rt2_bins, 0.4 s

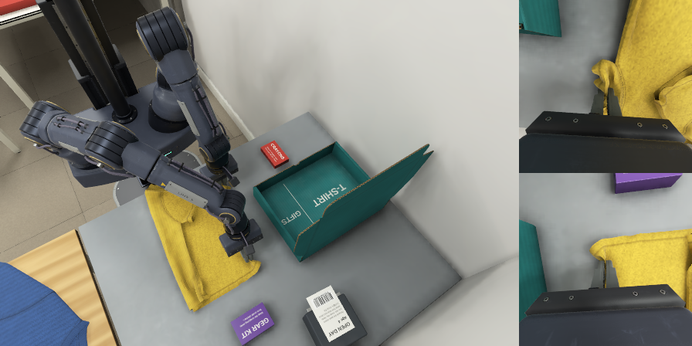R 629 117 17, 34 -1 -94, -3 -100 0, 3. L 374 169 16, 0 0 -100, 0 -100 0, 6. Base. Camera 887 -8 985, -43 27 -86, 53 85 0

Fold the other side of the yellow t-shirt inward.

0 129 123 136 136 127 130 254 128 121 143 128 128 128 238 128 128 128
